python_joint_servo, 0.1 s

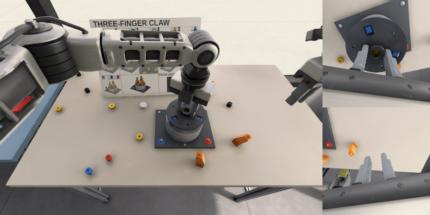R joints 94 78 -90 112 -88 94 17, 380 -367 193, 0 0 -100, 29 -96 0, 22. L joints 85 -1 -94 80 86 -85 51, 405 -83 112, -1 1 -100, -51 -86 0, 34. Torso joints 472. Base. Head 0 52. Camera 116 0 489, 62 0 -78, 0 -100 0
right.servo_j([1.642, 1.369, -1.565, 1.959, -1.533, 1.634, 0.296])
right.gripper.move(0.022)
left.servo_j([1.480, -0.020, -1.647, 1.402, 1.498, -1.492, 0.894])
left.gripper.move(0.034)
torso.move(0.472)
base.move(0.000, 0.000, 0.000)
head.move(-0.001, 0.902)

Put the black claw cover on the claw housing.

left.servo_j([1.472, -0.021, -1.652, 1.399, 1.490, -1.486, 0.893])
left.gripper.move(0.000)
